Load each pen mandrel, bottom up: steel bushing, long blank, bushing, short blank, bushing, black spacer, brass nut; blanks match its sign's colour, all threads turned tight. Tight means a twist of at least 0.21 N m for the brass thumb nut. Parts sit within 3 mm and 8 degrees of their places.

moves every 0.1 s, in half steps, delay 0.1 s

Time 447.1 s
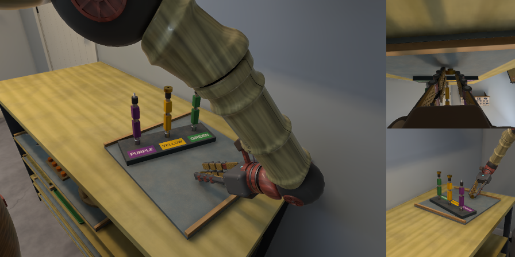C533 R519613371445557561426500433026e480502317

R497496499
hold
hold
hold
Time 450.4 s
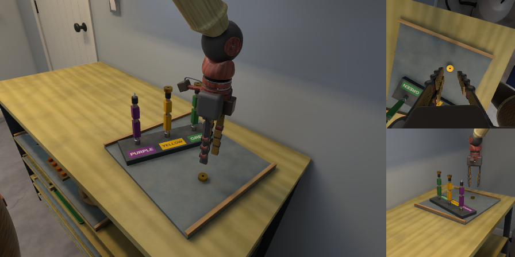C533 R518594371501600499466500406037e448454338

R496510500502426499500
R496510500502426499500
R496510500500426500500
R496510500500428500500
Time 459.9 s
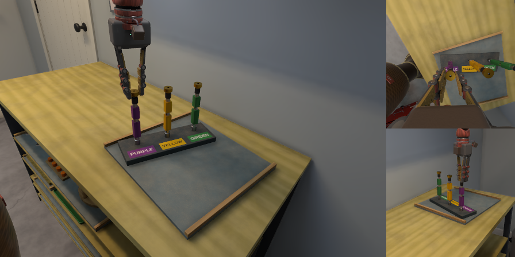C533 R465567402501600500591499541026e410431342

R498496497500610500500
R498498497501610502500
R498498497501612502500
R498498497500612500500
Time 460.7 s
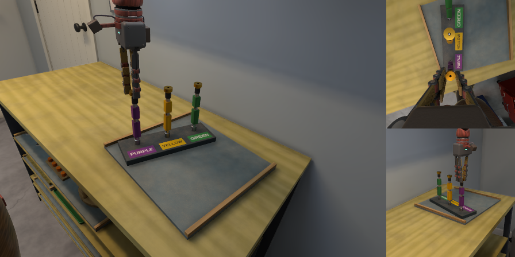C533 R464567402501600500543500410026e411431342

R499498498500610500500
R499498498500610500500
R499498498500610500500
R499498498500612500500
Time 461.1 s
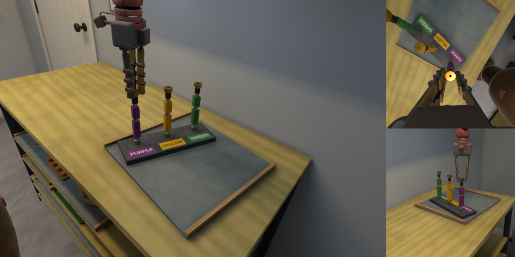C533 R464567402500600500468500405026e411431343

R499498498502612499500
R499498498502610499500
R499498498500610500500
R499498498501610502500
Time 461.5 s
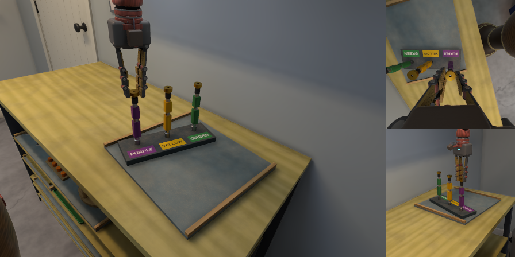C533 R464567402501600500411501455026e411431342

R499498498500610500500
R499498498500610500500
R499498498500604500510
R499498498500574500507
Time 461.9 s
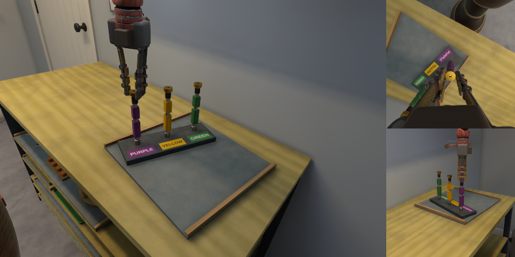C533 R464567402500600500404500529026e411431343

R499498498500530500500
R499498498500464500500
R501498497502412499500
R499496498500386500500
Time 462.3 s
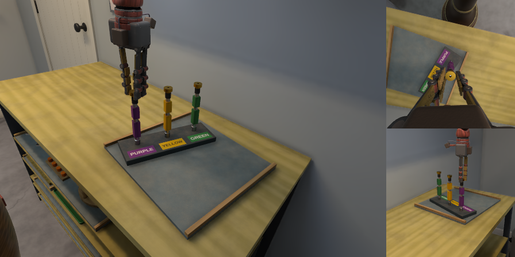C533 R464568402500600500406500534031e411431343

R498496497500382500500
R499496498500380500500
R499498498500380500500
R499496498500380500500
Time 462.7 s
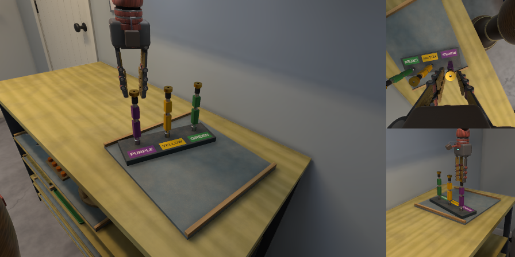C533 R464567402500600500411500454033e411431343

R499496498500380500500
R501496497500380500500
R501498497500380500500
R498498497500382500500
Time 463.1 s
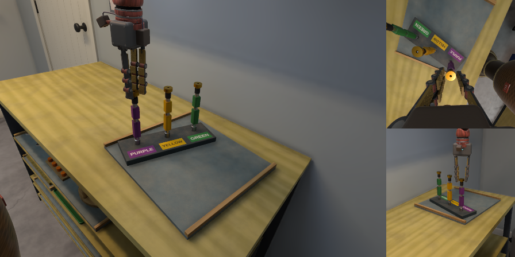C533 R464567402500600500476500403033e411431343

R499498498502382499500
R499496498502380499500
R499496498500380500500
R498496497499380498500
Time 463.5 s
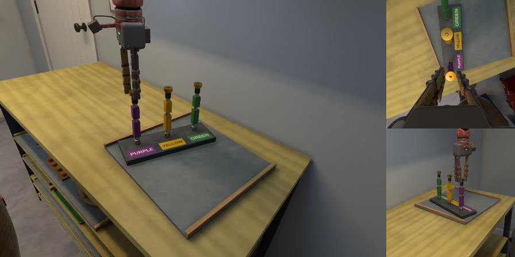C533 R464567402500600501555500417033e411431342

R499498498499380498500
R499498498500380500500
R499496498500382500500
R499496498500382500500
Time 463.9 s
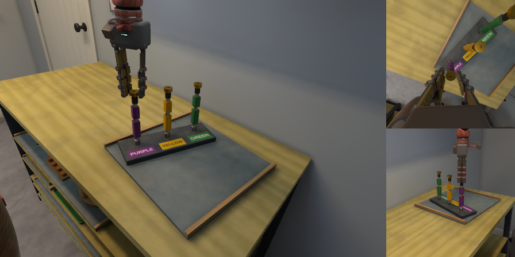C533 R464567402500600500599500486033e411431343

R499496498500380500500
R499498498500380500500
R499498498502380499500
R499498498502380499500
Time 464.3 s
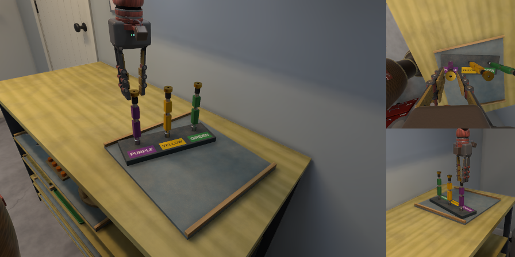C533 R464567402500600500577500564033e411431343

R498496497499380498500
R498496497499382498500
R499496498500382500500
R499496498500380500500
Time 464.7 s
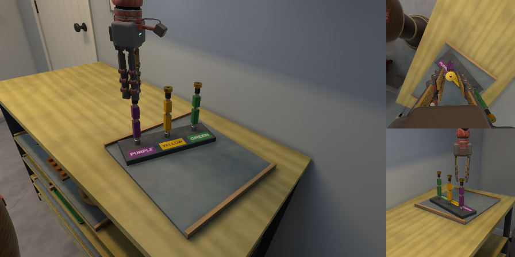C533 R464567402501600500505500600033e411431343

R501498497500386500490
R499498498502422499500
R499498498500462500500
hold
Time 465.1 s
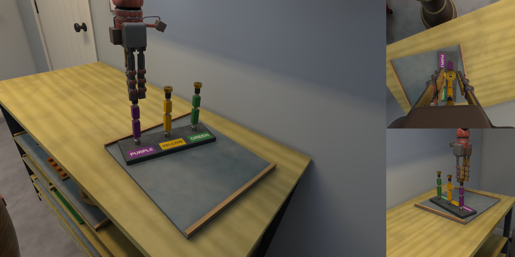C533 R464568402501600501442500582033e411431343

R499496498500498500500
hold
hold
hold
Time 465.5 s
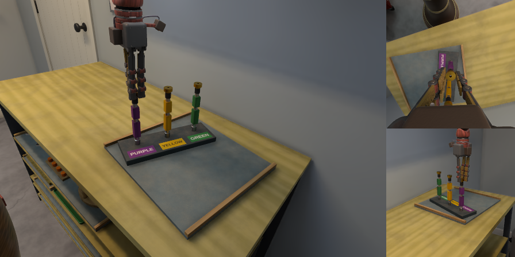C533 R464568402500600500440500580026e411431343

hold
R499496498500546500500
R499496498500594500500
R499496498500618500500
R499496498502620499500
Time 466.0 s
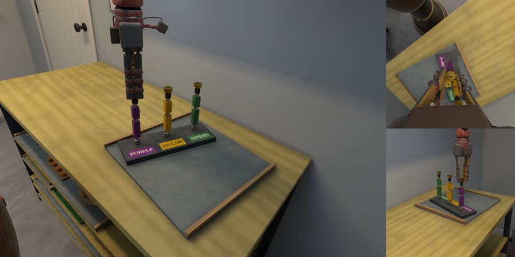C533 R464568402500600500477500597026e411431343

R499496498502620499500
R499496498501620502500
R499496498501618502500
R499496498500620500500
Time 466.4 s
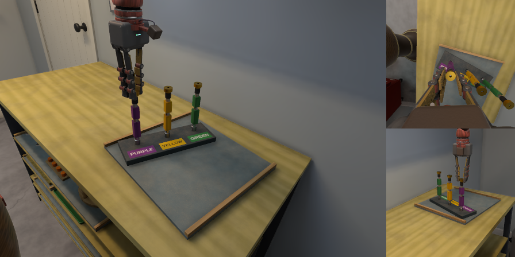C533 R464568402500600500557500582026e411431343

R499496498500620500500
R499496498500620500500
R499496498500620500500
R499496498500620500500
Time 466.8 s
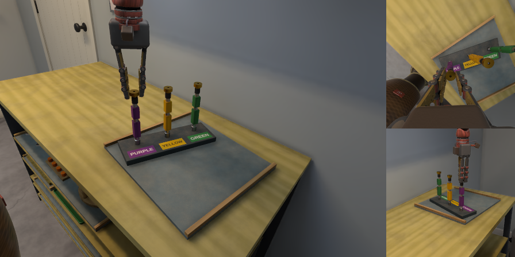C533 R464568402501600500599499513026e411431343

R499496498502620499500
R499496498502618499500
R499498498502618499500
R499498498501620502500
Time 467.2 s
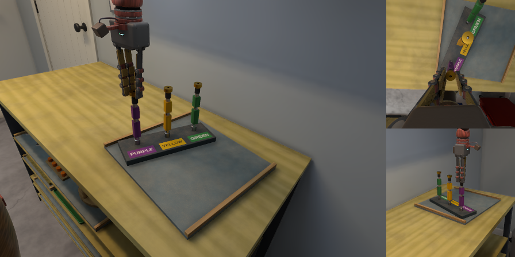C533 R464568402501600500576499435026e411431343

R499498498501620502500
R499498498501620502500
R499498498502620499500
R499498498502620499500
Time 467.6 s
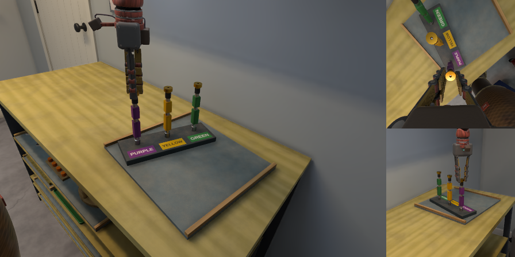C533 R464568402500600500502500400026e411431343

R499498498500620500500
R499498498501620502500
R499498498502620499500
R499498498500620500500
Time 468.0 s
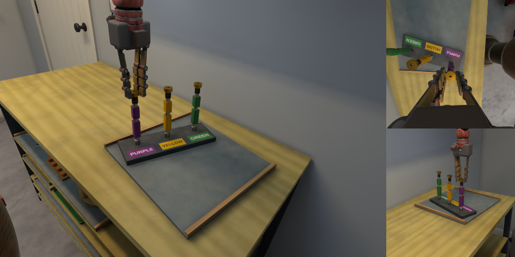C533 R464568402500600500427500431026e411431343

R499498498500620500500
R499498498500620500500
R499498498500618500500
R499498498500612500510
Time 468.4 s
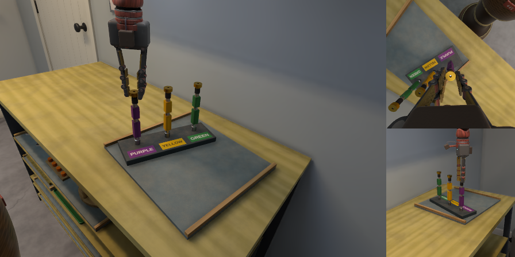C533 R464568402500600500400500508026e411431343

R499498498502578499507
R499498498502530499500
R499498498500466500500
R499496498500414500500
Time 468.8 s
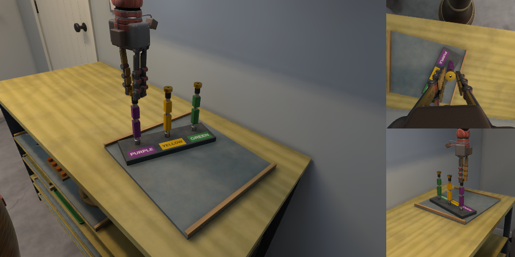C533 R464568402501600501412500548031e411431343

R499496498500386500500
R498496497500380500500
R498496497500380500500
R499496498500380500500
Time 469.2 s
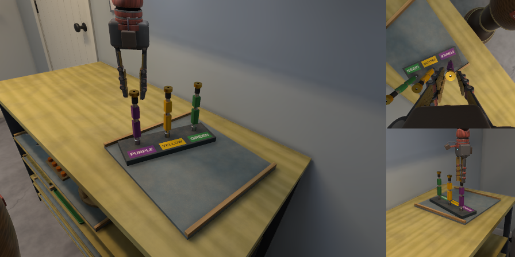C533 R464568402500600500404500473033e411431343

R501498497500380500500
R501498497500380500500
R499498498500380500500
R499496498502380499500
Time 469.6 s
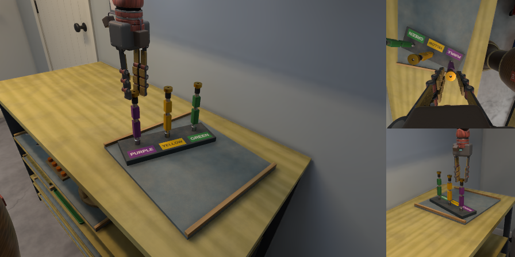C533 R465568402500600500456500410033e411431343

R499496498502382499500
R498496497499382498500
R498498497499380498500
R499498498500380500500
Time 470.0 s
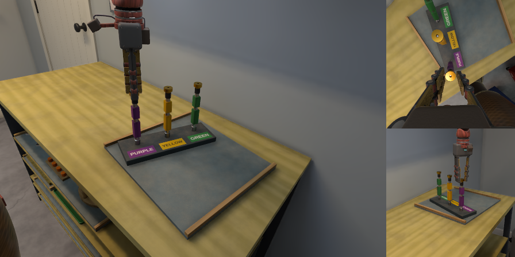C533 R464568402501600500537500407033e411431343

R499496498500380500500
R499496498500380500500
R499496498500380500500
R501498497500382500500
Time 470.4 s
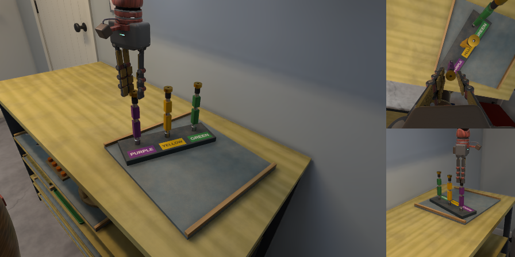C533 R464568402500600500594500465033e411431343

R501498497501382497500
R499498498501380497500
R497496499500380500500
R499496498500380500500
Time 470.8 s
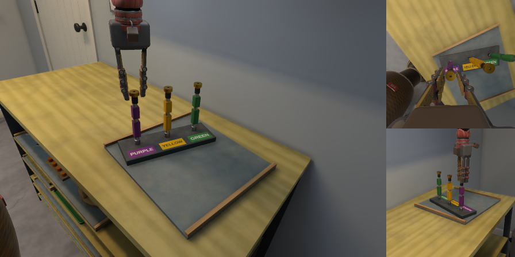C533 R464568402501600501589499546033e411430342

R499496498500380500500
R498498497499380498500
R499496498499382498500
R499496498500382500500
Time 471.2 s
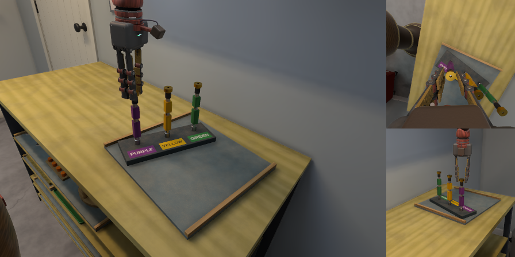C533 R464568402501600500525500597033e411431343

R499496498500380500500
R499498498500386500490
R499498498500422500500
R499496498500462500500
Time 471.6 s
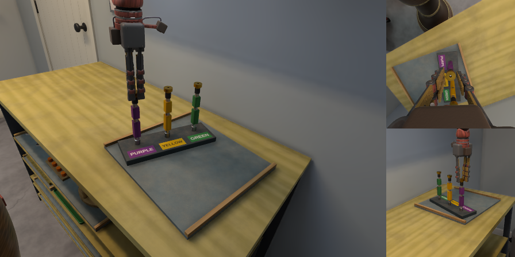C533 R464568402501600500448500585033e411431343

hold
hold
hold
hold
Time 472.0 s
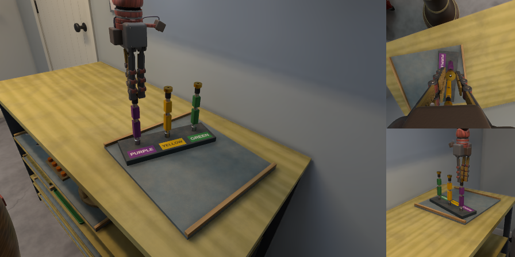C533 R464568402501600500441500580026e411431343

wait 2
R499498498500546500500
R499498498500592500500
R499498498501618502500
R498498497502620499500
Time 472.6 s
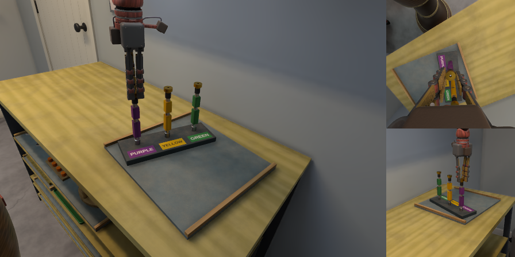C533 R464568402501600500467500594026e411431343

R498498497502620499500
R499498498500620500500
R499498498501620502500
R499498498501620502500
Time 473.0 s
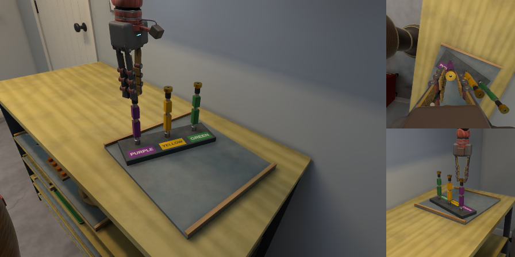C533 R464568402501600500548499588026e411430343

R499498498501620502500
R499498498500620500500
R499498498500620500500
R499498498500618500500
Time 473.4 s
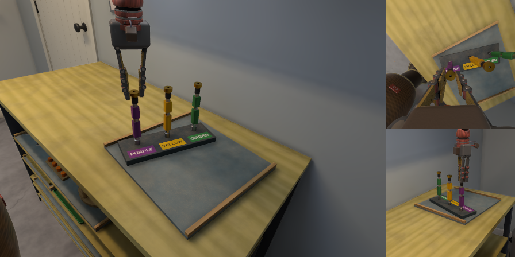C533 R464568402501600500597499523026e411431343

R499498498502618499500
R499498498502620499500
R499498498500620500500
R499498498501620502500
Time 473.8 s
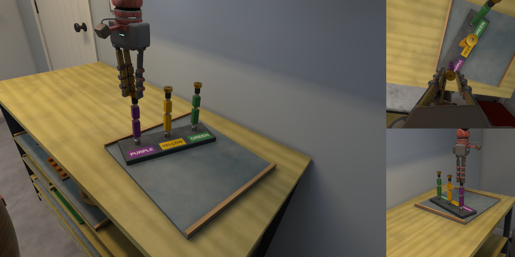C533 R464568402501600500582499443026e411431343

R499498498501620502500
R499498498502620499500
R499498498500620500500
R499498498500620500500
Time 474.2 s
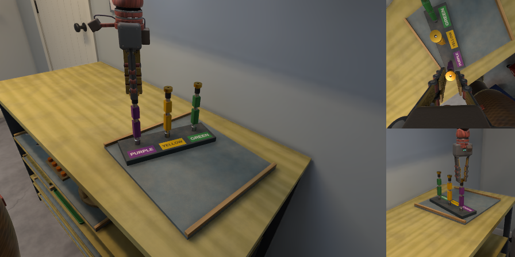C533 R464568402500600500513500401026e411431343

R499498498500620500500
R499498498500620500500
R499498498502618499500
R499498498502618499500
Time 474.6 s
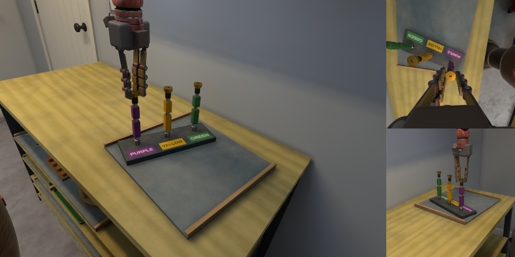C533 R464568402500600500435500424026e411431343

R499498498500620500500
R499498498500620500500
R499498498500620500500
R499498498501612502510
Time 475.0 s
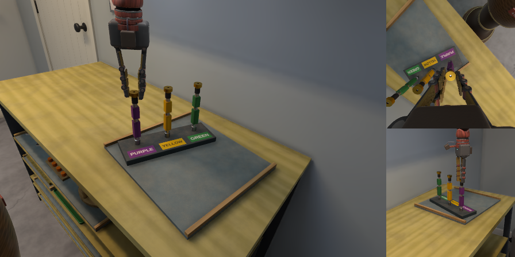C533 R464568402501600500400501497026e411431343

R499498498500578500507
R498498497500532500500
R498498497502466499500
R499498498502412499500
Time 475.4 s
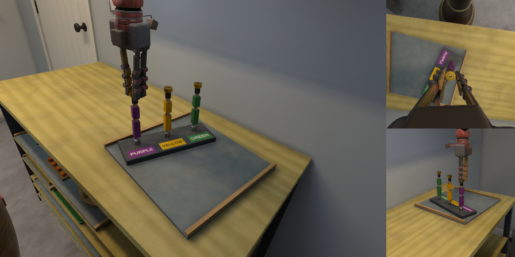C533 R464568402500600500413500550027e411431343

R499496498500386500500
R499496498500380500500
R501496497500380500500
R501498497500380500500
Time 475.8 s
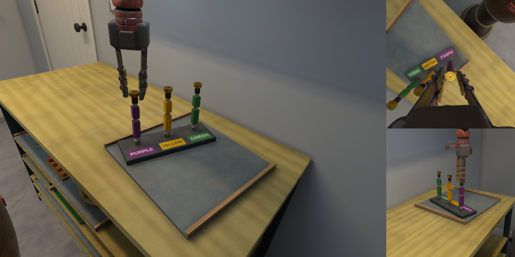C533 R464568402500600500401500483033e411431343

R499498498499380498500
R499496498500380500500
R499496498500382500500
R499496498500382500500
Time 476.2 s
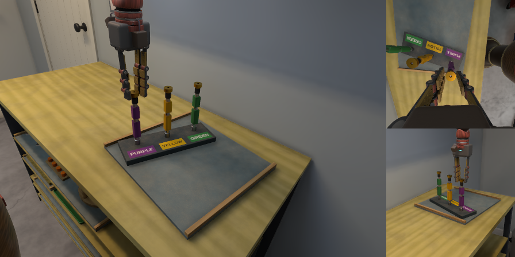C533 R464568402501600500447500415033e411431343

R498498497500380500500
R498496497500380500500
R499498498500380500500
R499498498502380499500
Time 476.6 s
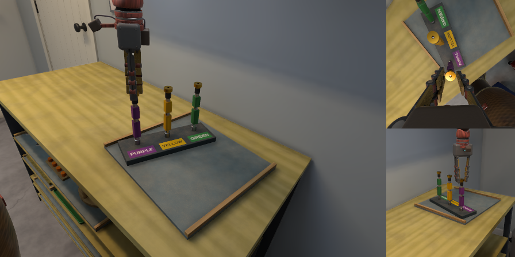C533 R464568402500600500527500404033e411431343

R499498498500380500500
R501496497500382500500
R499496498499382498500
R499496498502380499500
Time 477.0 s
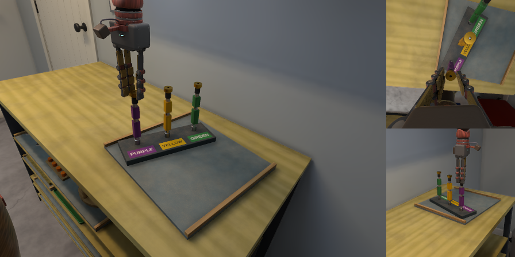C533 R464568402500600500590500456033e411431343

R499496498500380500500
R499496498500380500500
R499498498499380498500
R499498498502380499500
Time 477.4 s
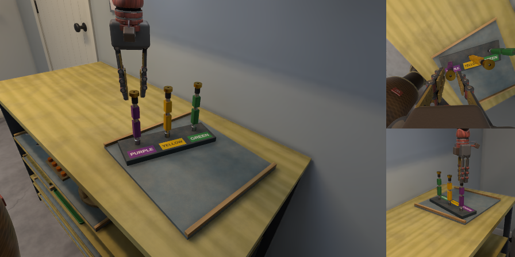C533 R464568402500600500593500537033e411431343

R499498498500382500500
R499496498500382500500
R499496498500380500500
R499496498502380499500
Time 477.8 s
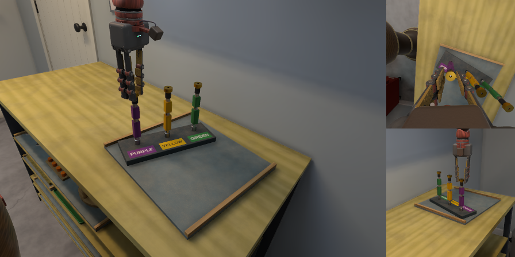C533 R464568402500600500535500594033e411431343

R498498497502380499500
R498498497500388500490
R499496498499422498500
R500496500500462500500
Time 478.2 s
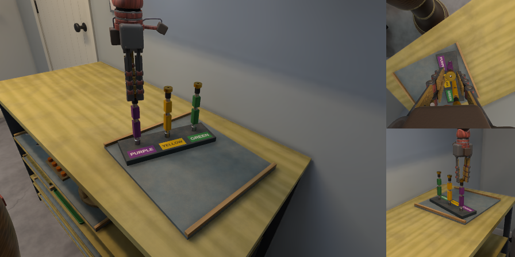C533 R464568402500600500455500589033e411431343

hold
R498498497500498500500
hold
hold
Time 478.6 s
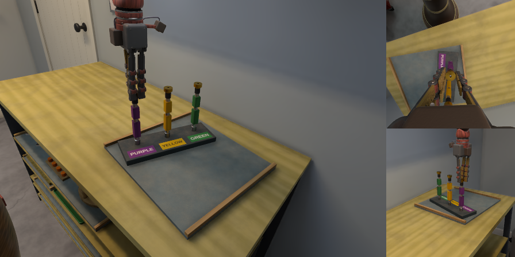C533 R464568402500600500441500580026e411431343

R498498497500500500497
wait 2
R498498497500546500500
R498498497500594500500
R498498497500620500500
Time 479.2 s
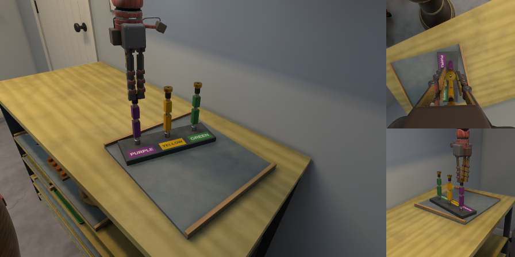C533 R464568402501600500457500590026e411431343

R498498497501620502500
R498498497501620502500
R498498497500622500500
R498498497500622500500
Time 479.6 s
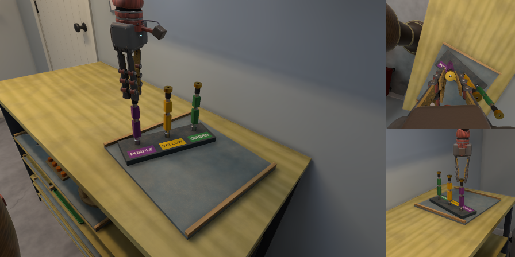C533 R465568402500600501538499592026e411431343

R498498497500620500500
R499498498501620502500
R499498498501622502500
R499498498500622500500
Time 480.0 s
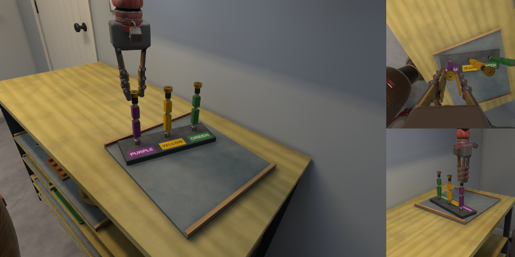C533 R465568402501600501594499533026e411431343

R499498498500620500500
R499498498500620500500
R499498498501620502500
R499498498501620502500
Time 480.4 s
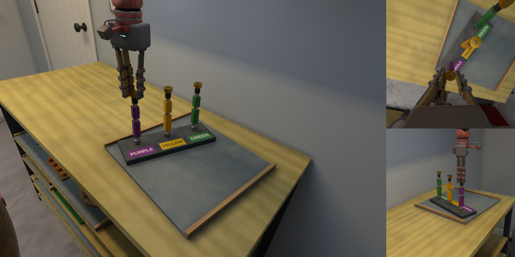C533 R464568402501600500588499452026e411431343

R499498498500620500500
R499498498500618500500
R499498498500618500500
R499498498502620499500
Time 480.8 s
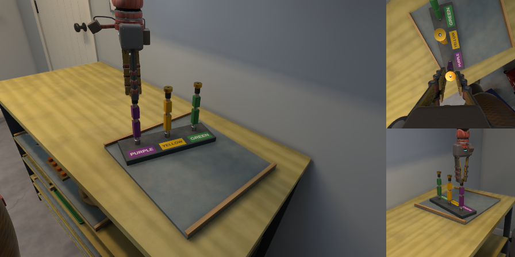C533 R464568402500600500523500403026e411431343

R499498498502620499500
R499498498500620500500
R499498498501620502500
R499498498500620500500
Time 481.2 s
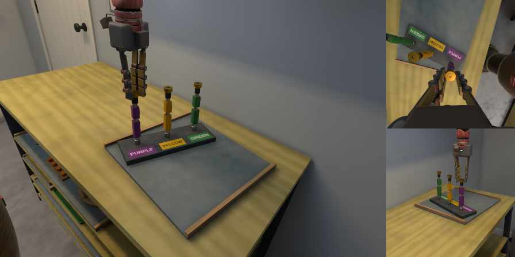C533 R464568402500600500443500418026e411431343

R499498498500620500500
R499498498500620500500
R499498498502620499500
R501498497502620499500
